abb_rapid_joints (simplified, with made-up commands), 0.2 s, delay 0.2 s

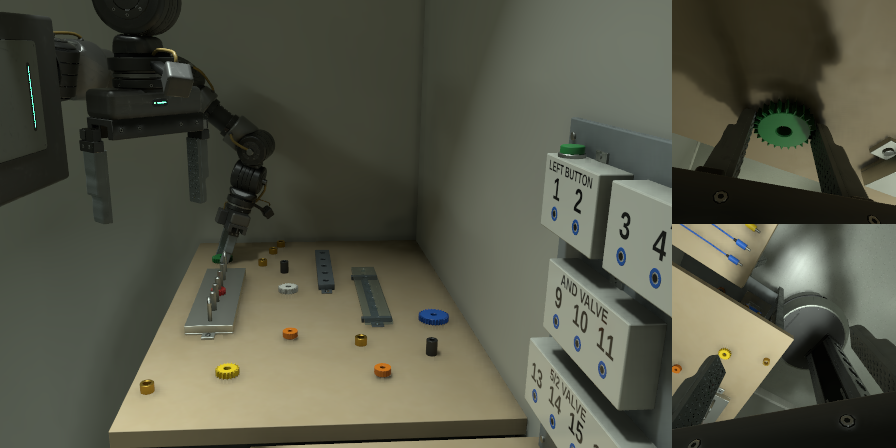R joints 131 33 -113 128 -70 28 -141, 419 -223 356, 0 0 -100, -59 -80 0, 110. L joints 78 73 -120 78 -66 14 -62, 288 613 16, -32 -14 -94, 39 -92 0, 50. Torso joints 835. Base. Camera 654 -881 517, -5 96 -27, 100 6 0
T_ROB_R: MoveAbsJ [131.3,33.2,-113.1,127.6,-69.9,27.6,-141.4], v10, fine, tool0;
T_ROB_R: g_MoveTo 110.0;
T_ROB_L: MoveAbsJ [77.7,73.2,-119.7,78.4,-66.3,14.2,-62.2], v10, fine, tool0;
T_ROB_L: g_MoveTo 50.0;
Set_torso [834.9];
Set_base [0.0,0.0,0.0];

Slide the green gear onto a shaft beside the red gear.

T_ROB_R: MoveAbsJ [131.3,33.3,-113.1,127.7,-69.9,27.6,-141.3], v10, fine, tool0;
T_ROB_L: MoveAbsJ [83.1,75.7,-120.0,82.1,-71.0,13.2,-61.6], v150, fine, tool0;
T_ROB_L: g_MoveTo 40.2;
